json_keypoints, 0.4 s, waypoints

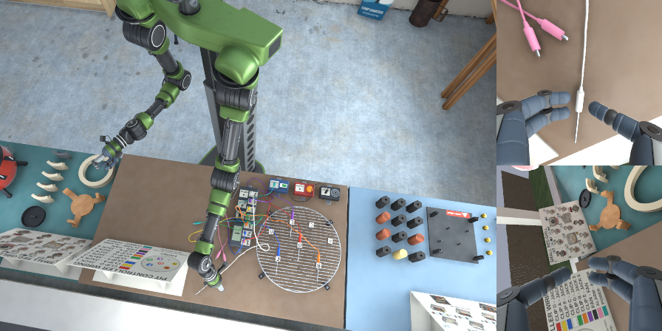R 551 -198 1112, 81 -15 -57, -58 -7 -81, 22, tips 0 -20 129, 12 20 131, -12 19 131. L 589 465 879, -2 -7 -100, 22 97 -7, 23, tips 0 21 129, 12 -20 131, -12 -19 131. Base. Camera 586 666 2389, -32 -25 -91, -62 79 0
{"right": {"points": [453.7, -179.9, 1180.5, 562.8, -196.7, 1129.0, 538.3, -199.8, 1095.2], "thumb": [0.0, -19.6, 129.2], "index": [11.5, 19.7, 130.9], "middle": [-11.5, 19.0, 131.0]}, "left": {"points": [591.1, 473.9, 998.3, 593.6, 486.3, 877.1, 584.3, 444.5, 880.2], "thumb": [0.0, 20.7, 129.2], "index": [11.5, -19.7, 130.5], "middle": [-11.5, -19.0, 130.7]}, "base": [0.0, 0.0, 0.000]}

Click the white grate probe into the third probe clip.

{"right": {"points": [454.0, -180.3, 1180.5, 563.1, -197.4, 1129.0, 538.5, -200.5, 1095.1], "thumb": [0.0, -19.7, 129.3], "index": [11.5, 20.7, 130.8], "middle": [-11.5, 19.1, 130.9]}, "left": {"points": [590.8, 473.8, 968.3, 593.5, 486.4, 847.1, 584.4, 444.5, 850.2], "thumb": [0.0, 20.5, 129.3], "index": [11.5, -20.0, 130.5], "middle": [-11.5, -18.5, 130.6]}, "base": [0.0, -0.1, 0.000]}
